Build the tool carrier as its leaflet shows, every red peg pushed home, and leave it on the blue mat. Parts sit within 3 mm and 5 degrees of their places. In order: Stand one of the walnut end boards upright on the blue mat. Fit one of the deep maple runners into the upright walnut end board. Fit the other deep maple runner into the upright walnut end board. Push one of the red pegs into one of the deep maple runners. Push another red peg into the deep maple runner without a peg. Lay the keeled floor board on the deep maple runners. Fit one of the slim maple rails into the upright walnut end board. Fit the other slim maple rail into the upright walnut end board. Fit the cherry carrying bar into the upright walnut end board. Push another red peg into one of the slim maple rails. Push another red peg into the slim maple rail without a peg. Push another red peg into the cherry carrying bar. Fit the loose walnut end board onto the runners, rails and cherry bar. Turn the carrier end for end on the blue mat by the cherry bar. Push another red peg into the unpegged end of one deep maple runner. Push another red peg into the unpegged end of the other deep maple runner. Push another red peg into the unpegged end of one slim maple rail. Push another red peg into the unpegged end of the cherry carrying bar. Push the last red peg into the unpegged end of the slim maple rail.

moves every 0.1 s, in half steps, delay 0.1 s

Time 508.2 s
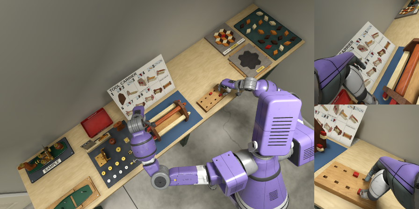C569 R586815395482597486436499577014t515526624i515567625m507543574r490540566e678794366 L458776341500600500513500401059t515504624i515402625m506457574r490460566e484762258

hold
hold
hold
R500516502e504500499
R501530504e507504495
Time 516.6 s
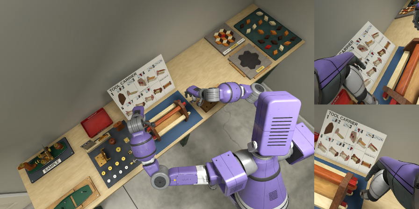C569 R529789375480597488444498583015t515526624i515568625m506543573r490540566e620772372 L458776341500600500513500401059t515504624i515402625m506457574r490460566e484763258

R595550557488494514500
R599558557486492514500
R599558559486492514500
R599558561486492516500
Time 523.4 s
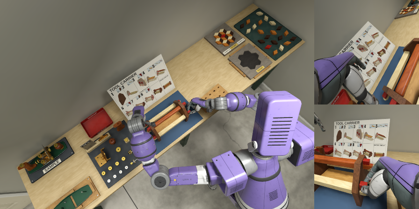C569 R529806359453581466442501582001t516536623i517558625m506545563r490543556e635797368 L458776341500600500513500401059t515504624i515402625m506457574r490460566e484762258

R495518497507502491500
R497518496505500493500
R497516496
R498514498
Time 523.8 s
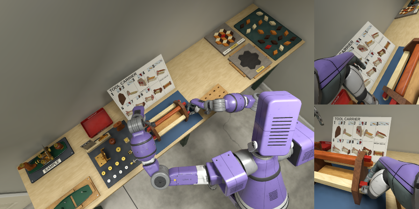C569 R529810359457585469443501582001t516536623i517558625m506545563r490543556e633797368 L458776341500600500513500401059t515504624i515402625m506457574r490460566e484762258

hold
hold
Rt504522491i504477489
Rt501508498i501492498
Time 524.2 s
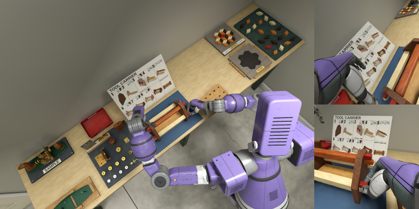C569 R529811359457585469443501582001t516536623i517558625m506545563r490543556e633798367 L458776341500600500513500401059t515504624i515402625m506457574r490460566e484762258

Rt500499500i500501500
Rt500499500
Rt500499500i500502500
Rt500498500i500502500
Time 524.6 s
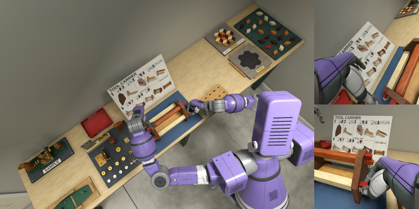C569 R528811359457585469443501582004t516533624i516560625m506545563r490543556e633798367 L458776341500600500513500401059t515504624i515402625m506457574r490460566e484762258

Rt500495500i500506500m500500502r500499501
R500500500t500490500i500509500m500501504r500499505
Rt500492500i499508500m500499506r500499505
Rm500500506r500499505
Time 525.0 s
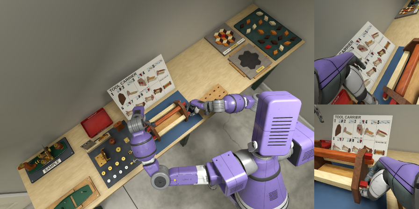C569 R528812359457585469443501582012t516528624i516566625m506545565r490542558e633798367 L458776341500600500513500401059t515504624i515402625m506457574r490460566e484762258

R502498500m500499505r500499505
R507486505t500499501m500499504r500499504
R516470512m500499503r500499503
R532458524
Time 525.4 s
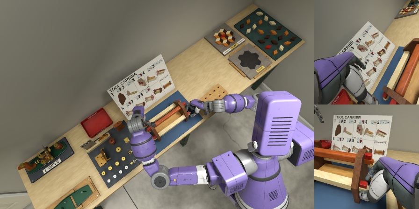C569 R529811359458585469443501582019t515523624i515571625m507544571r490541564e633797368 L458776341500600500513500401059t515504624i515402625m506457574r490460566e484762258

R547450534
R559440544e548462528
R563434546m500500501
R563432546
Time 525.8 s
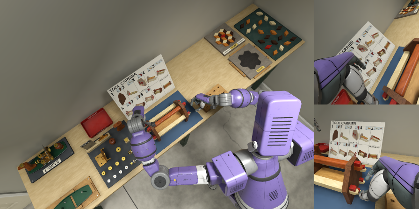C569 R538800365457585469443501582019t515523625i515571625m507543574r490540566e640792372 L458776341500600500513500401059t515504624i515402625m506457574r490460566e484762258

R558436542
R545450534
R532464524
R516482512
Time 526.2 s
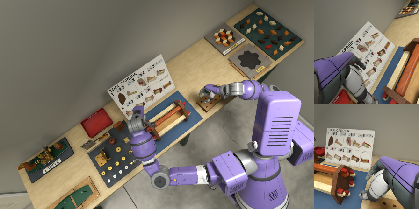C569 R549788373457585470443501582019t515523625i515571625m507543574r490540566e650785375 L458776341500600500513500401059t515504624i515402625m506457574r490460566e484763258

hold
hold
hold
hold
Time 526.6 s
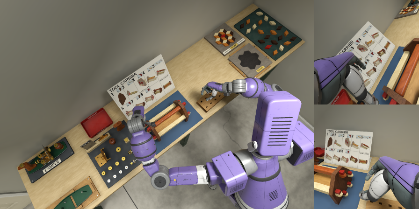C569 R552785376457585469443501582019t515523625i515571625m507543574r490540566e651784376 L458776341500600500513500401059t515504624i515402625m506457574r490460566e484763258

hold
hold
hold
hold
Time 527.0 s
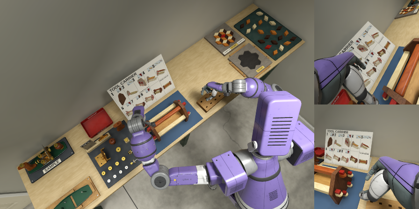C569 R552785375457585469443501582019t515523625i515571625m507543574r490540566e651784376 L458776341500600500513500401059t515504624i515402625m506457574r490460566e484763258

hold
hold
hold
hold
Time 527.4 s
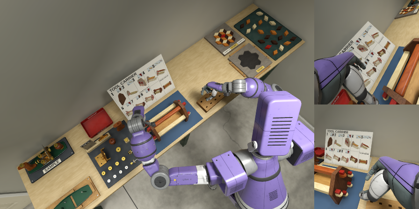C569 R552785375457585469443501582019t515523625i515571625m507543574r490540566e651784376 L458776341500600500513500401059t515504624i515402625m506457574r490460566e484763258

done
